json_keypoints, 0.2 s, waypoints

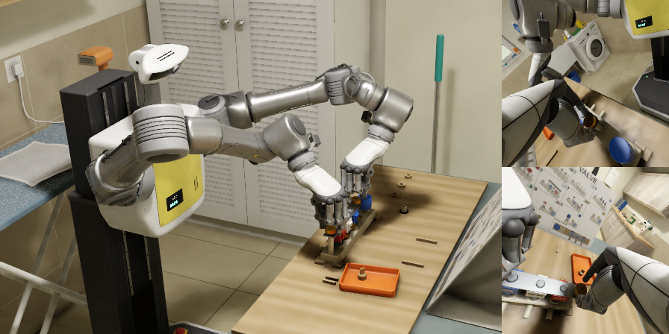R 598 -100 109, 3 0 -100, 94 -33 3, 16, tips 15 28 134, 16 73 136, 7 46 79, -11 43 71. L 597 58 110, 0 -4 -100, 40 92 -3, 16, tips 15 -28 134, 16 -74 135, 7 -47 80, -11 -43 71. Base. Camera 1184 -1477 954, -45 79 -42, 88 47 -6
{"right": {"points": [594.3, -100.5, 229.1, 581.4, -94.4, 108.7, 615.3, -106.3, 109.8], "thumb": [14.8, 27.8, 133.9], "index": [16.3, 73.4, 135.5], "middle": [6.9, 46.5, 78.6], "ring": [-10.7, 43.2, 70.8]}, "left": {"points": [596.7, 62.5, 229.9, 604.0, 74.8, 109.3, 589.5, 41.5, 110.5], "thumb": [14.8, -27.8, 133.8], "index": [16.4, -73.8, 135.4], "middle": [7.1, -46.7, 80.0], "ring": [-10.9, -43.5, 71.0]}, "base": [0.0, 0.0, 0.000]}

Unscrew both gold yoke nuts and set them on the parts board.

{"right": {"points": [594.2, -96.1, 228.1, 584.3, -87.7, 107.4, 610.9, -111.5, 108.9], "thumb": [15.0, 28.1, 133.9], "index": [16.1, 72.8, 135.5], "middle": [6.9, 47.5, 80.2], "ring": [-10.7, 43.2, 70.9]}, "left": {"points": [599.6, 60.4, 228.7, 608.9, 70.3, 108.1, 582.8, 45.0, 109.5], "thumb": [15.3, -27.6, 133.9], "index": [16.3, -73.5, 135.4], "middle": [7.1, -46.8, 79.5], "ring": [-10.9, -43.4, 70.4]}}
